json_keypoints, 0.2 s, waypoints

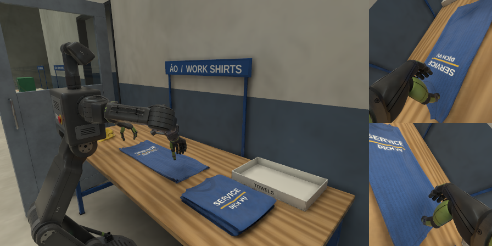R 448 -232 109, 7 0 -100, 82 58 6, 56, tips 15 12 124, 21 82 125, 4 82 125, -13 83 121, -27 85 109. L 384 232 109, 7 0 -100, -86 50 -6, 56, tips 15 -11 125, 21 -82 125, 4 -83 125, -13 -82 122, -28 -85 109. Base. Camera -262 -1179 619, 61 75 -26, 77 -64 -3
{"right": {"points": [439.8, -232.4, 228.9, 417.4, -253.5, 106.9, 479.1, -210.0, 111.4], "thumb": [15.1, 11.7, 124.0], "index": [20.6, 82.5, 125.0], "middle": [3.9, 82.1, 125.4], "ring": [-12.7, 82.6, 121.3], "little": [-27.4, 84.9, 108.9]}, "left": {"points": [375.4, 232.5, 228.7, 351.0, 251.4, 106.6, 416.4, 213.2, 111.2], "thumb": [15.2, -11.3, 124.8], "index": [21.1, -81.9, 125.4], "middle": [4.1, -82.5, 125.3], "ring": [-12.7, -82.4, 121.8], "little": [-28.1, -84.7, 109.3]}, "base": [0.0, 0.0, 0.000]}

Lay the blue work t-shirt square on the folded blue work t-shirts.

{"right": {"points": [464.8, -203.9, 229.9, 442.8, -229.3, 108.6, 497.8, -177.2, 111.4], "thumb": [15.2, 11.3, 124.1], "index": [20.6, 82.7, 125.0], "middle": [3.9, 82.3, 125.4], "ring": [-12.6, 82.8, 121.4], "little": [-27.3, 84.8, 108.9]}, "left": {"points": [386.3, 205.5, 229.9, 361.4, 228.0, 108.6, 420.7, 180.5, 111.5], "thumb": [15.3, -11.0, 124.8], "index": [21.1, -82.1, 125.4], "middle": [4.1, -82.7, 125.3], "ring": [-12.7, -82.6, 121.8], "little": [-28.0, -84.7, 109.3]}}
